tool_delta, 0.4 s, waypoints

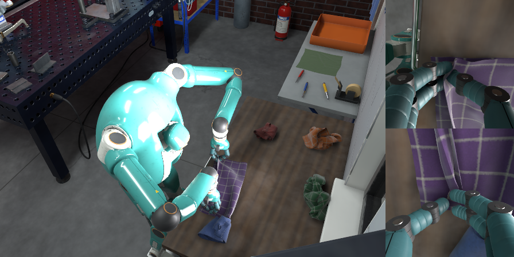R 18 1276 796, 0 100 0, 95 -1 -31, 2, tips 0 -10 144, 12 8 145, -12 10 146. L 79 1275 1080, 0 100 0, 95 0 -31, 0, tips 0 4 143, 12 -5 144, -12 -5 145. Base. Camera 2078, -3 70 71, 100 4 0

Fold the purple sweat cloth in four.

R500494500500500500522t500489502i500514502m500509501 L500496499500500500519t500514502i500489502m500489501 B500500500
